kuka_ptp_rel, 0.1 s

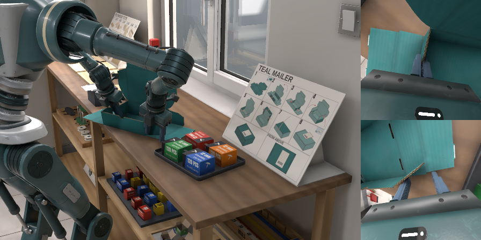R joints 50 70 -90 116 55 -43 57, 366 -253 25, 24 27 -93, 2 -96 -27, 55. L joints 81 10 -124 92 47 -57 105, 464 17 19, 43 -2 -90, -2 -100 1, 2. Torso joints 396. Base. Camera -821 -1225 669, 76 55 -36, 58 -81 -1

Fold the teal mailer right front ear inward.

R: PTP_REL {A1 1.34, A2 -2.85, A3 0.55, A4 -4.09, A5 6.31, A6 -1.07, A7 -4.09}
R: GRIP(49.1)
L: GRIP(2.9)
